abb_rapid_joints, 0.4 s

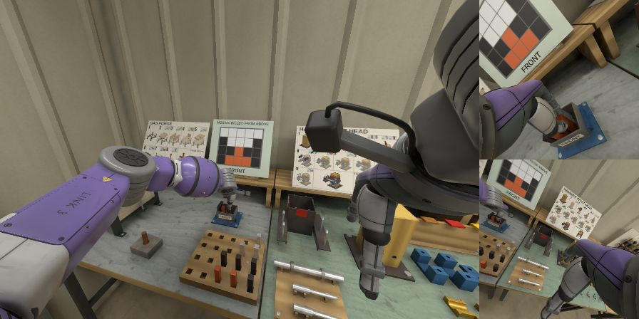R joints 151 29 -82 125 -92 97 -84, 408 -17 1103, 0 0 -100, 100 0 0, 96, tips 15 -12 123, 21 106 124, 4 106 125, -13 107 122. L joints -50 138 54 68 62 -45 66, 693 378 842, 3 17 -99, -93 -35 -9, 5, tips 16 -32 124, 17 -60 126, 7 -45 62, -10 -43 56. Torso joints 360. Base. Camera 187 46 1280, 82 46 -34, 49 -87 0
T_ROB_R: MoveAbsJ [151.2,29.2,-81.8,125.4,-92.5,97.5,-84.3], vmax, fine, tool0;
T_ROB_R: g_MoveTo 96.0;
T_ROB_R: Set_thumb [15.0,-12.1,123.1];
T_ROB_R: Set_index [21.1,105.7,124.2];
T_ROB_R: Set_middle [3.9,106.3,125.3];
T_ROB_R: Set_ring [-12.5,106.7,121.6];
T_ROB_L: MoveAbsJ [-50.2,138.0,53.6,67.6,61.7,-44.7,66.0], vmax, fine, tool0;
T_ROB_L: g_MoveTo 5.3;
T_ROB_L: Set_thumb [16.5,-32.1,124.0];
T_ROB_L: Set_index [16.8,-59.5,126.1];
T_ROB_L: Set_middle [6.8,-45.2,62.2];
T_ROB_L: Set_ring [-10.2,-43.4,55.8];
Set_torso [359.6];
Set_base [0.0,0.0,0.0];

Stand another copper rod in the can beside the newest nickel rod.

T_ROB_R: Set_thumb [14.9,-12.0,123.1];
T_ROB_L: MoveAbsJ [-50.2,137.8,53.7,67.6,62.0,-44.3,65.8], vmax, fine, tool0;
T_ROB_L: g_MoveTo 11.0;
T_ROB_L: Set_thumb [17.4,-28.9,124.0];
T_ROB_L: Set_index [15.7,-64.1,125.1];
T_ROB_L: Set_ring [-10.2,-43.5,55.8];
